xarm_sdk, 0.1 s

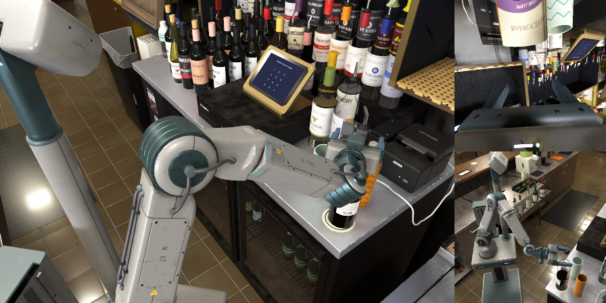R 456 512 297, 25 95 -18, -97 25 0, 92. Camera 294 -211 839, -18 75 -64, 98 19 -5
arm.set_servo_cartesian([456.2, 512.2, 297.2, -179.0, 79.9, -103.6])
arm.set_gripper_position(710)

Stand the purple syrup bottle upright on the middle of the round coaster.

arm.set_servo_cartesian([452.0, 496.2, 298.4, -177.4, 79.3, -102.1])
arm.set_gripper_position(850)
